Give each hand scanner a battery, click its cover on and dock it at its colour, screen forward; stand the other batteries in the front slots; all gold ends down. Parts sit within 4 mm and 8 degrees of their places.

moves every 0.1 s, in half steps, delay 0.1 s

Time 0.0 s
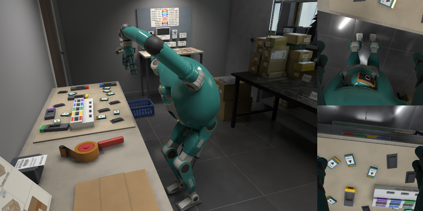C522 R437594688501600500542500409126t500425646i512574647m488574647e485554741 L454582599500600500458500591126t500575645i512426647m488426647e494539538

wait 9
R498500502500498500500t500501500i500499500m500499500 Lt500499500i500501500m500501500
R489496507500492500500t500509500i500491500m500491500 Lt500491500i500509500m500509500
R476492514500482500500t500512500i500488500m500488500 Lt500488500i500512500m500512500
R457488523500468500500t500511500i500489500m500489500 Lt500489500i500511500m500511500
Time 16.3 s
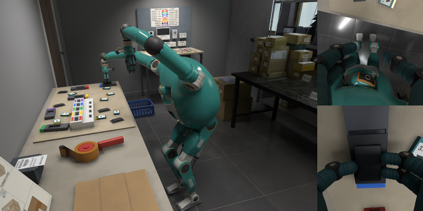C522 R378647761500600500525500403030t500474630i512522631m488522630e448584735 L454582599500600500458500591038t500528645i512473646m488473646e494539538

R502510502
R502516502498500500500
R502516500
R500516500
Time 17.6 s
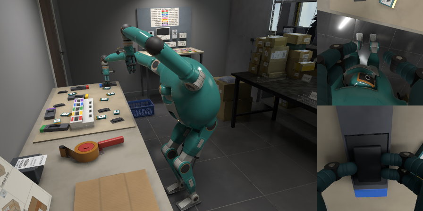C522 R379652761499600500525500403031t500474628i512521629m488522629e448586736 L455582598500600500458500591038t500528645i512473646m488473646e494539537

R500496500t500501500i500499500m500499500
R500496500t500499499i500500499m500501499
Rt500497499i500502499m500502499
Rt500497499i500502499m500502499
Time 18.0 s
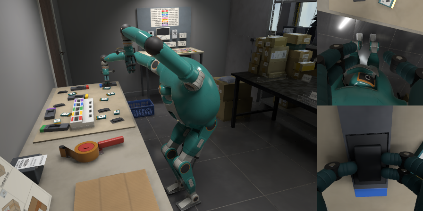C522 R379651761500600500525500403033t500473628i512522629m488523629e448586736 L454582599500600500458500591038t500528645i512473646m488473646e494539538

hold
Rt500499500i500503500m500503500
R500498500t500500501i500503501m500503501
R500492498
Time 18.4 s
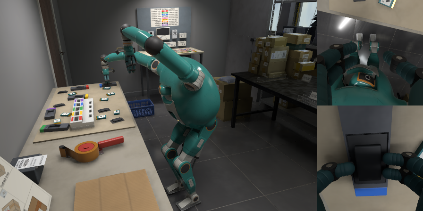C522 R379651761500600500525500403038t500471628i512526629m488526629e448586736 L454582599500600500458500591038t500528645i512473646m488473646e494539538

R501484494500504500500i500502501m500502501
R503474474500514500500
R507470451500528500500t500498501i500504501m500503501
R510478427500542500500
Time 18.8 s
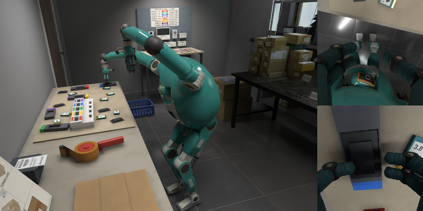C522 R380645754500600500510500401041t500470629i512528630m488528630e451581737 L454582599500600500458500591038t500528645i512473646m488473646e494539538

R511492415500548500500
R510502427498542500500i500501500
R507508453498528500500m500501500
R504506478498514500500
